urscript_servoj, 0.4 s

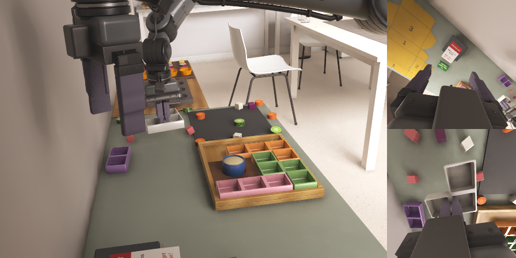R joints -28 32 -11 88 -33 -46 147, 179 -356 76, 0 0 -100, -99 10 0, 7. L joints -1 12 -24 114 25 -108 13, 394 186 337, 5 4 -100, 22 -98 -3, 94. Torso joints 753. Base. Camera 462 658 517, -32 -86 -41, -93 37 -7
servoj([-0.4911, 0.5639, -0.1926, 1.5308, -0.5688, -0.8113, 2.5699]) # right
rq_move(235) # right
servoj([-0.0196, 0.2174, -0.4201, 1.9903, 0.4428, -1.8851, 0.2298]) # left
rq_move(0) # left
set_torso([0.753])
set_base([0.000, 0.000, 0.0000])

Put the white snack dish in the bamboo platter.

servoj([-0.5279, 0.7052, -0.3483, 1.6855, -0.5393, -0.8214, 2.2966]) # right
rq_move(241) # right
servoj([-0.0199, 0.2178, -0.4207, 1.9896, 0.4429, -1.8837, 0.2303]) # left
set_base([0.000, 0.000, -0.0001])
